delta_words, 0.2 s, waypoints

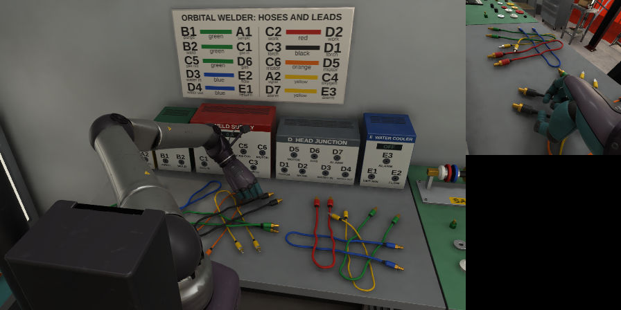R 40 729 942, 37 91 18, 43 0 -90, 6, tips 18 31 106, 18 62 107, 6 44 74, -10 40 66, -21 39 60. Base. Camera 761, -3 53 85, 100 5 0

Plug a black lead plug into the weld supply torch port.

R right 11 down 25 away 7 cw 6 open 1t500500500i500500500m500500500r500500501l500500501 B500500500
